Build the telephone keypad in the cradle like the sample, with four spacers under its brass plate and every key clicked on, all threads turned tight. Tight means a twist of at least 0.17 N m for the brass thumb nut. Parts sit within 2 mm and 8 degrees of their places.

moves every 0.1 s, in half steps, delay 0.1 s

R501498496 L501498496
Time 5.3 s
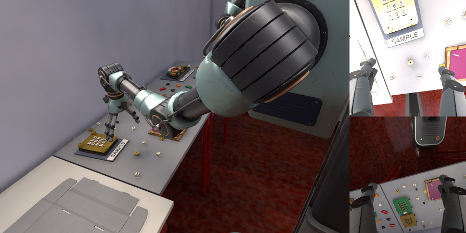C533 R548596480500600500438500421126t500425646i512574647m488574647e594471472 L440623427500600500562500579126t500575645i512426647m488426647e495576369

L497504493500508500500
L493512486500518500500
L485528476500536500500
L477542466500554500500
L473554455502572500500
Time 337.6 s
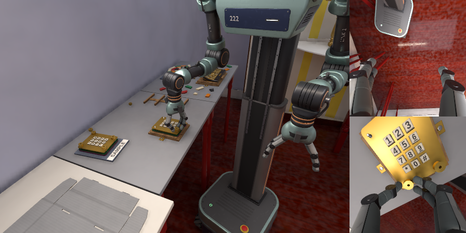C533 R494644454500600500582500558022t500480645i512519646m488519647e549579511 L588629378500600500586500448126t500575645i512426647m488426647e645576433

Ri500499500m500498500
Rt500504500i500495500m500495500
R500500502500502500500
Ri500495500m500495500
R500500500500502500500t500499500i500495500m500495500
R502500500500504500500t500501500i500499500m500499500
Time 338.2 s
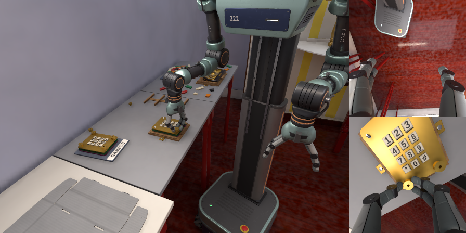C533 R494644454500600500582500557016t500482645i512515647m488515647e549579511 L588629378500600500586500448126t500575645i512426647m488426647e645576433

Rt500506498i500496498m500496498
R500500500500504500500t500512496i500493497m500493497
R500500500500510500500t500513495i500491496m500491496
R500500500500542500500t500513495
R502500502500582500500i500490497m500491497
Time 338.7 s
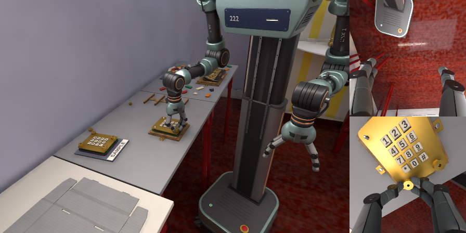C533 R494644454500600500585500553013t500484645i512514646m488513646e549579510 L588629378500600500586500448126t500575645i512426647m488426647e645576433

R502498502500606500500
R502498500500612500500i500491497
R502498500500612500500
R502498500500614500500
R502498498500612500500
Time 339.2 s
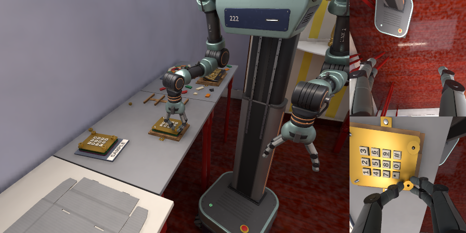C533 R494644454500600500593500463011t500484645i512513646m488512646e549579511 L588629378500600500586500448126t500575645i512426647m488426647e645576433

R502498498500614502500
R500498498500612502500
R500498498498612500500
R500498498498612500500
R500498498500612500500
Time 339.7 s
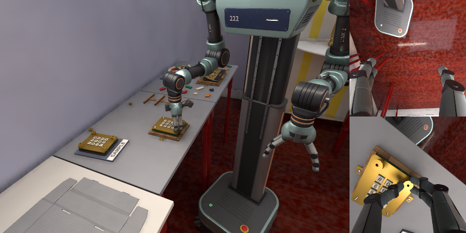C533 R494644454500600500512500401011t500484645i512512646m488512646e549579511 L588629378500600500586500448126t500575645i512426647m488426647e645576433

R500498498500612500500
R498498498500612500500
R500498498500612502500
R500498498500612502500
R500498500498612500500
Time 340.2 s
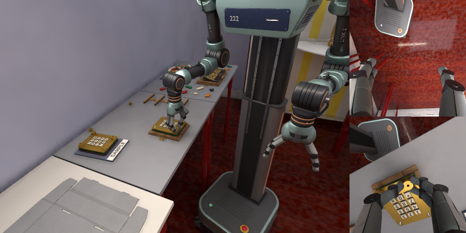C533 R494644454500600500419500441011t500484645i512512646m488512646e549579510 L588629378500600500586500448126t500575645i512426647m488426647e645576433

R498498500498614500500
R498498500500614500500
R498498500500612500500
R500498500500610500500
R500498502500612500500
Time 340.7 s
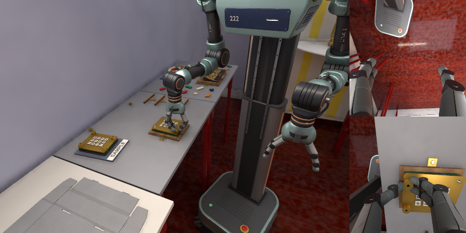C533 R494644454500600500410500543011t500484645i512512646m488512646e549579511 L588629378500600500586500448126t500575645i512426647m488426647e645576433

R500498502500614500500
R500498502500616500500
R500498502500614500500
R500498502500614500500
R502498502500614500500
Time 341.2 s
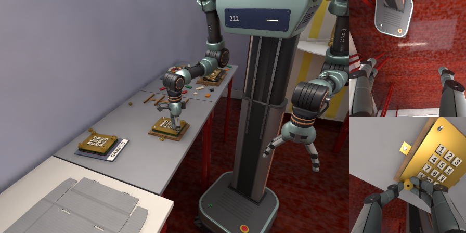C533 R494644453500600500505500600011t500484645i512512646m488512646e549579511 L588629378500600500586500448126t500575645i512426647m488426647e645576433

R502498502500590500500
R502498502500548500500
hold
hold
hold
